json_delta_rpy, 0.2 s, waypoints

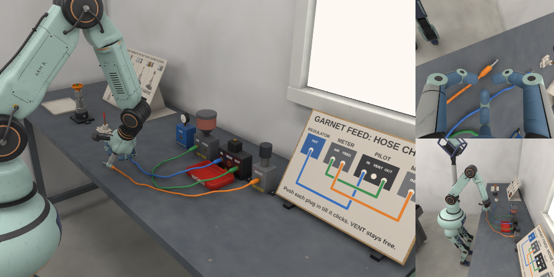R 319 150 899, -15 56 -82, 73 62 29, 27, tips 0 -22 133, 19 11 133, -18 11 133. Base. Camera -89 -1036 1533, 51 75 -42, 83 -56 0

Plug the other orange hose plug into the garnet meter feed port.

{"arm": {"position": {"x": -0.8, "y": 0.6, "z": -7.0}, "rotation": {"roll": 0.1, "pitch": -0.1, "yaw": -0.1}, "thumb": {"thumb_x": 0.0, "thumb_y": -0.4, "thumb_z": 0.0}, "index": {"index_x": 0.9, "index_y": 0.3, "index_z": 0.1}, "middle": {"middle_x": -0.2, "middle_y": 0.3, "middle_z": -0.1}}, "base": {"forward": 0.1, "left": 0.0, "turn_left": 0.0}}
